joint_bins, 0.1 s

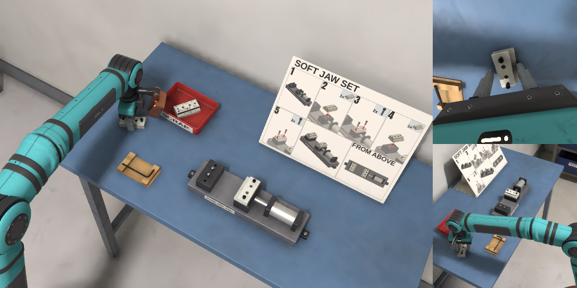R joints -12 13 92 0 75 73, 767 146 24, 0 0 -100, 88 48 0, 51. Camera 124 -525 1240, 49 27 -83, 55 -83 5

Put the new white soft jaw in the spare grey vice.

128 129 127 129 130 127 26
